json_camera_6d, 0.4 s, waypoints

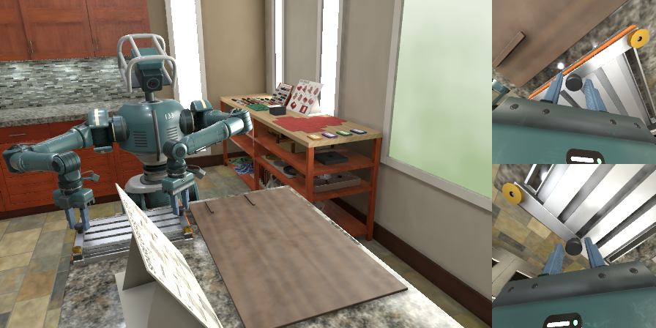R -525 194 1154, 4 95 32, 96 5 -26, 40. L -222 151 1244, 3 94 33, -51 30 -81, 40. Base. Camera 1524, -3 -94 -33
{"right": {"position": [-0.525, 0.194, 1.154], "rotation": [0.262, -0.323, 0.910, 0.964, 0.048, -0.261], "gripper": 0.040}, "left": {"position": [-0.222, 0.151, 1.244], "rotation": [0.862, 0.141, -0.487, -0.506, 0.299, -0.809], "gripper": 0.040}, "base": [0.000, 0.000, 0.000]}

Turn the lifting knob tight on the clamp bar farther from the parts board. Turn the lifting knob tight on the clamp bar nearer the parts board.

{"right": {"position": [-0.525, 0.193, 1.154], "rotation": [0.265, -0.322, 0.909, 0.963, 0.050, -0.264], "gripper": 0.000}, "left": {"position": [-0.222, 0.151, 1.244], "rotation": [0.861, 0.142, -0.489, -0.508, 0.299, -0.808], "gripper": 0.000}, "base": [0.000, 0.000, 0.000]}
